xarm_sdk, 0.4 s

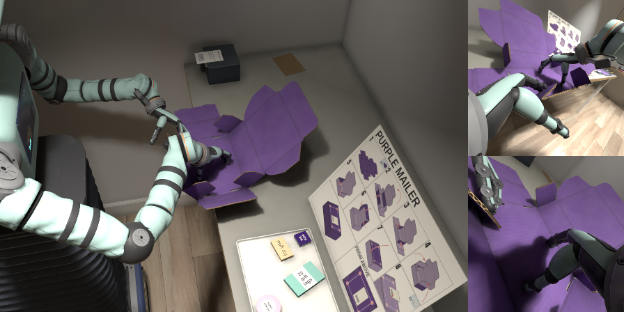R 517 5 863, 3 1 -100, 88 48 3, 81, tips 14 -8 103, 18 89 104, 3 89 105. L 405 109 891, -24 -87 -42, -97 24 6, 81, tips 13 11 103, 18 -86 105, 4 -90 105. Base. Camera 392 -895 1956, 13 65 -75, 98 -21 0
right.set_servo_cartesian([517.3, 5.1, 863.3, 178.3, 0.2, 118.7])
right.set_gripper_position(850)
right.move_thumb(13.8, -8.3, 103.1)
right.move_index(17.8, 89.3, 103.9)
right.move_middle(3.4, 89.0, 105.5)
left.set_servo_cartesian([405.0, 108.6, 890.5, 171.9, -64.8, -96.4])
left.set_gripper_position(850)
left.move_thumb(12.8, 10.5, 103.2)
left.move_index(17.9, -85.5, 105.4)
left.move_middle(3.5, -89.8, 105.5)
base.move(0.0, 0.0, 0.0)

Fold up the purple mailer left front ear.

right.set_servo_cartesian([517.1, 5.3, 854.7, 179.2, -0.1, 118.6])
right.set_gripper_position(848)
right.move_thumb(16.3, -6.3, 103.1)
right.move_index(17.8, 90.4, 103.8)
right.move_middle(3.5, 89.9, 106.5)
left.set_servo_cartesian([414.1, 159.1, 895.7, 171.5, -64.9, -96.1])
left.set_gripper_position(847)
left.move_thumb(12.8, 10.5, 103.4)
left.move_index(18.2, -89.0, 103.9)
left.move_middle(3.4, -88.4, 105.4)
base.move(-0.1, 0.0, 0.0)
